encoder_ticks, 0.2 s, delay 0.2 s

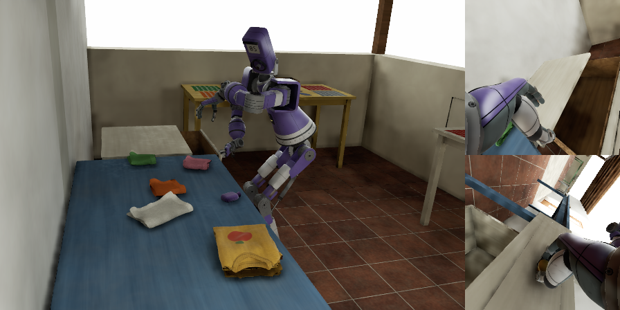R joints 40 59 -89 98 -111 -57 62, 347 -186 679, 99 -3 -10, 3 100 0, 8, tips 16 36 123, 21 58 124, 5 61 124, -13 58 122. L joints 122 47 -86 134 57 -67 59, 451 28 983, 11 -7 -99, -81 57 -13, 60, tips 15 -9 124, 21 -84 126, 4 -84 125, -12 -85 122. Torso joints 375. Base. Camera 1029 2269 1560, -30 -90 -32, -95 30 5
2500,2714,1035,3161,780,1399,2755,8,16,36,123,21,58,124,5,61,124,-13,58,122,3440,2581,1065,3573,2698,1289,2721,60,15,-9,124,21,-84,126,4,-84,125,-12,-85,122,375,0,0,2048

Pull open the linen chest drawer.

2485,2715,1033,3174,782,1390,2739,0,19,64,110,20,43,118,5,54,121,-13,58,122,3440,2583,1066,3576,2698,1289,2722,60,15,-9,124,21,-84,126,4,-84,125,-12,-85,122,375,0,0,2048
